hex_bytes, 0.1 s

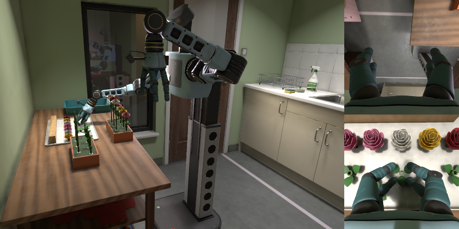R -626 541 1558, -52 82 -24, -42 0 91, 20, tips 19 -18 131, 19 18 131, -19 18 131, -19 -18 131. L -55 160 767, 0 100 0, -43 0 90, 112, tips 19 66 131, 19 -66 131, -19 -66 131, -19 66 131. Base. Camera 578, 1 29 96, 100 -3 0

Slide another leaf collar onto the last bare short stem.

81F8007D3800800800D29800800800800800800800800800800800800800800800800800800000800800800800800800800800800800800800800800800
